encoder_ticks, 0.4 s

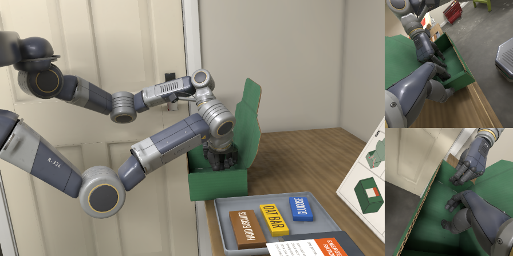R joints -16 52 -4 57 36 -87 -56, 566 68 839, 2 4 -100, 18 98 4, 29, tips 16 25 124, 24 69 125, 6 69 125, -10 40 66, -21 39 59. L joints 39 65 -58 63 88 -91 -70, 550 200 865, 1 0 -100, -6 100 -1, 10, tips 15 -37 123, 22 -62 124, 6 -63 124, -10 -45 57, -22 -42 51. Torso joints 506. Base. Camera 472 -860 1247, 3 96 -27, 100 -5 -6
1864,2638,2005,2695,2463,1064,1415,29,16,25,124,24,69,125,6,69,125,-10,40,66,-21,39,59,2491,2786,1387,2765,3047,1011,1253,10,15,-37,123,22,-62,124,6,-63,124,-10,-45,57,-22,-42,51,506,0,0,2048

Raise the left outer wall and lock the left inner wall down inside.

1865,2617,2010,2682,2470,1086,1392,30,13,24,125,24,68,125,7,69,125,-10,40,66,-21,39,59,2500,2767,1423,2737,3091,1006,1219,0,18,-72,104,21,-52,120,6,-54,120,-10,-44,57,-22,-42,51,505,0,0,2048
